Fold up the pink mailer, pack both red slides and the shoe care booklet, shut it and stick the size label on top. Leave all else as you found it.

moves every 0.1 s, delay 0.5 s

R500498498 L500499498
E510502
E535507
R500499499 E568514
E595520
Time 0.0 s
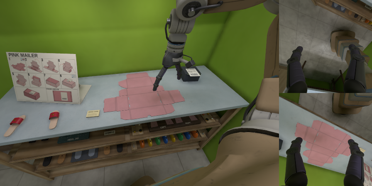C544 R533578350500600500417500445126t500426646i500574647e579496322 L377574251500600500584500555126t500575646i500426647e430488240 E467543

E607522
E597520
E567514
hold
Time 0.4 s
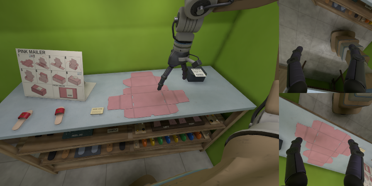C544 R542578347500600500413500451126t500426646i500574647e586496317 L379574260500600500587500549126t500575646i500426647e431487246 E471544

hold
hold
hold
hold
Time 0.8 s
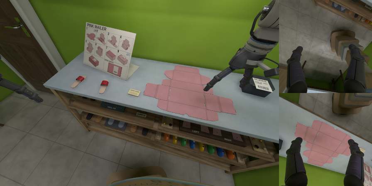C549 R587576321500600500400500491126t500426646i500574647e614494275 L402572308500600500600500508126t500575646i500426647e445486274 E495549

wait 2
Le496497498
Le492492494
Le489489491
hold
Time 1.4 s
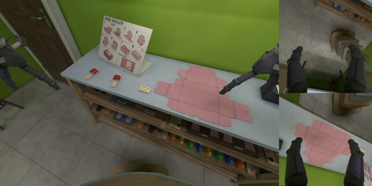C550 R594576314500600500400500499126t500426646i500574647e618494266 L409572316500600500600500500126t500575646i500426647e448485279 E500550

Le495497497
hold
hold
hold
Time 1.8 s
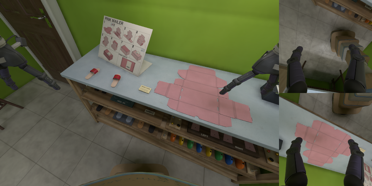C550 R594576314500600500400500499126t500426646i500574647e618494266 L409572316500600500600500500126t500575646i500426647e447484277 E500550

B501498497
B506490486
B512479470
B517468454
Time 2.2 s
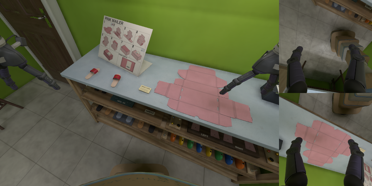C550 R594576314500600500400500499126t500426646i500574647e618494266 L409572317500600500600500500126t500575646i500426647e445481275 E500550

B521459443
B524453434
B525450430
B524453433
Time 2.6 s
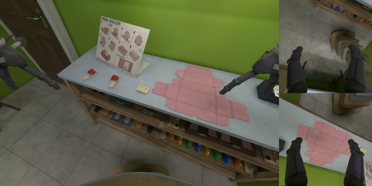C550 R594575315501600500400501499126t500426646i500574647e618494268 L409572317500600500600500500126t500575646i500426647e445481274 E500550

L498499497 B523455437
B518464449
B513475464
B508487481
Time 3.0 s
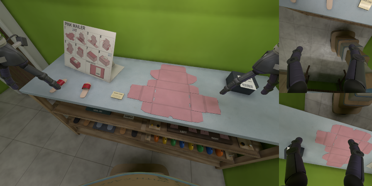C551 R594576314500600499400500499126t500426646i500574647e614494267 L409572317500600500600500500126t500575646i500426647e441481272 E500550

hold
hold
hold
hold
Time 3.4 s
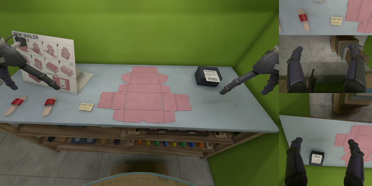C551 R594576314500600500400500499126t500426646i500574647e615493266 L408571316499600500600501500126t500575646i500426647e442481272 E500550

hold
hold
hold
hold
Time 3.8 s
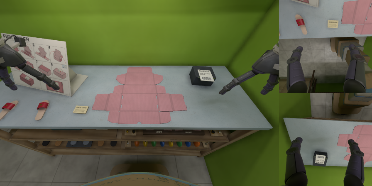C550 R594575314501600500400501499126t500426646i500574647e618493266 L408572316500600500600500500126t500575646i500426647e445481275 E500550

R500498499
R503498500501501500500
R509496500503504501500
R516494501504506501500e507500489
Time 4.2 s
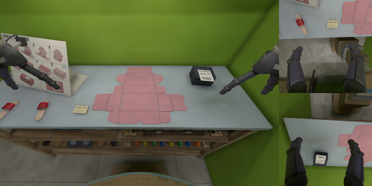C550 R594576314500600500400500499126t500426646i500574647e617494266 L409572317500600500600500500126t500575646i500426647e445481275 E500550

R522493502506508501500e509499485
R527492502507510502500e512501481
R531493501508512503500e516505477
R536494500510513504500e518508473
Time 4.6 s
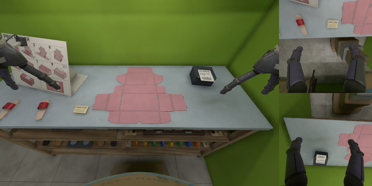C550 R595575315500600501400500500126t500426646i500574647e618494266 L409572317500600500600500500126t500575646i500426647e445481275 E500550

R538497499511514505500e520512470
R537501497511515507500e521517469
R535506497511516508500e521523470
R531512498510515510500e520529473
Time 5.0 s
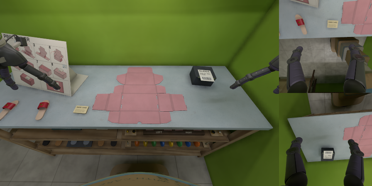C550 R605573316497600510401496513126t500426646i500574647e623494259 L409572317500600500600500500126t500575646i500426647e445481275 E500550

R524518500510514511500e519535477
R516524504510512512500e517540482
R505528509509510512500
R493531515508507513500e511545498
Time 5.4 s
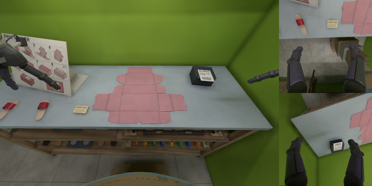C550 R621573317491596526407483532126t500426646i500574647e632500245 L409572317500600500600500500126t500575646i500426647e445481275 E500550

R481532522508505513500e508549507
R470529528508502511500e505545515
R459525534507499510500e501543524 L499499499
R451520537506496509500e496537533
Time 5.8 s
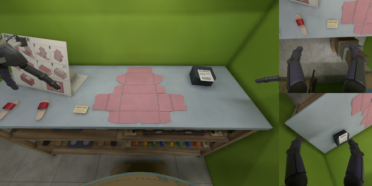C550 R630582319481589542419462545126t500426646i500574647e640515235 L409572317500600500600500500126t500575646i500426647e444481275 E500550

R446512538507494506500e492528536
R441506539507493503500e489518540
R440500536506492501500e486510542
R441493534507491498500e483504544
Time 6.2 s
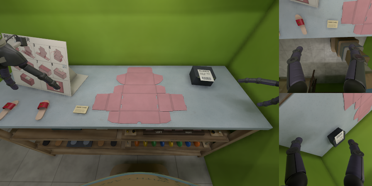C550 R621595330468579552431443544126t500426646i500574647e643534237 L408572317500600500600500500126t500575646i500426647e444481275 E500550

R444490530507491496500e481496543
R451488526507492494500e481492537
R458486523507493493500e481486533
R463484520507493492500e480484531
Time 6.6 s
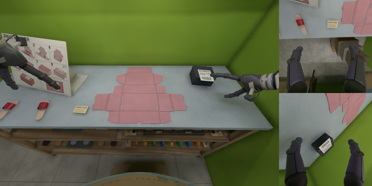C550 R598601346457571555432434532126t500426646i500574647e640546251 L409571317500600500600500500126t500575646i500426647e444481275 E500550

R470483517507494492500e482483525
R477485514507496492500e484481521
R482486511506497492500e486481517
R486488509505497493500e488486513
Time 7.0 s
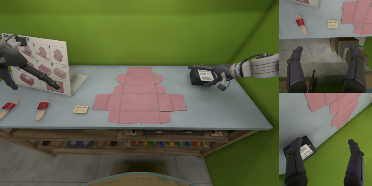C550 R575597359454569556425436517126t500426646i500574647e633545269 L409572317500600500600500500126t500575646i500426647e445481275 E500550

R490490506504498495500e490491510
R494493503502499497500e492492507
R497495501
hold
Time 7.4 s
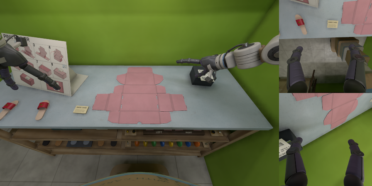C550 R564591367457568559417444504126t500426646i500574647e626538279 L409572316500600500600500500126t500575646i500426647e445481275 E500550

hold
hold
hold
hold
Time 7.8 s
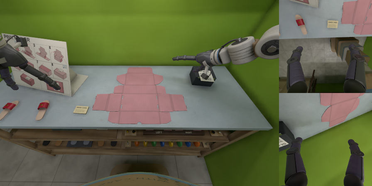C550 R561588370460568561414450500126t500426646i500574647e622533283 L409572316500600500600500500126t500575646i500426647e445481275 E500550

hold
R499497498
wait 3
L488504505506503504500t500489500i500511500
L475510513512506508500t500488500i500512500
L464515520517510512500t500489500i500511500
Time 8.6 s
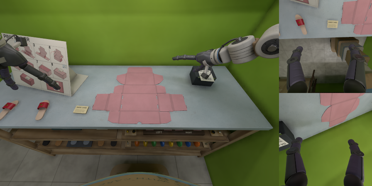C550 R561588370460568561414450500126t500426646i500574647e622532283 L409572317500600500600500500126t500575646i500426647e445481275 E500550

L456518524521512515500t500492499i500510499
L453519525523512516500t500494500i500511500e491516519
L451520526524512517500t500495500i500511500e480518522
L451521526523512517500t500494500i500512500e471522525
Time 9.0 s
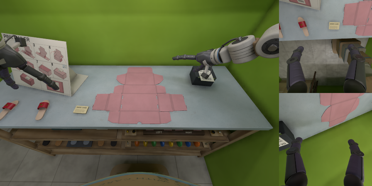C550 R561588370460568561414450500126t500426646i500574647e622532283 L406573318496600506600504498120t500568647i500432647e446482275 E500550

L451521526524513517500t500493500i500512500
L451521526524513517500t500492500i500512500
L453519524523512516500t500492500i500512500
L462515519519509513500t500492500i500511500e461547520
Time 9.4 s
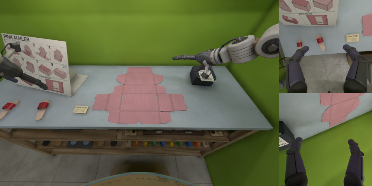C550 R561588370460568561414450500126t500426646i500574647e622532283 L387581330480591535595526486095t500558646i500446647e445487282 E500550

L473511512514506510500t500492500i500505500e477543516
L487505506508504506500t500492500i500505500e489526508
Lt500489500e496511503
Lt500497500i500507499
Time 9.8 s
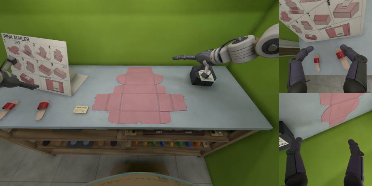C550 R561588370460568561414450500126t500426646i500574647e622532283 L367590342470569566583553482073t500549646i500459647e428498292 E500550

Lt500488498i500521495
Lt500496499i500505499
Lt500498500i500494501
L500498498t500502501
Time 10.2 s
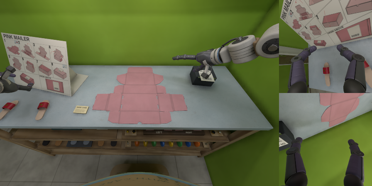C551 R561588369460568561414450500126t500426646i500574647e622532283 L358593348469554579574565485055t500539646i500467647e417513298 E500550

hold
hold
L500498498i500499500
hold
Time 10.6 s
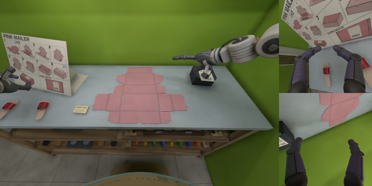C550 R561588370460568561414450500126t500426646i500574647e622532283 L358593348469553579574565485034t500530645i500479645e416514298 E500550

hold
Le510509505
L499498498e523528512
Le530544515
Le529551513
Le526554508
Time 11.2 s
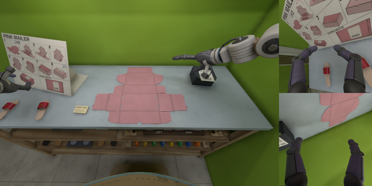C550 R561588370460568561414450500126t500426646i500574647e622532283 L358593347469553579574565485046t500531646i500469647e416514298 E500550

L500499499501499500500e523554502
Le519556497
Le512555492
Le507555487
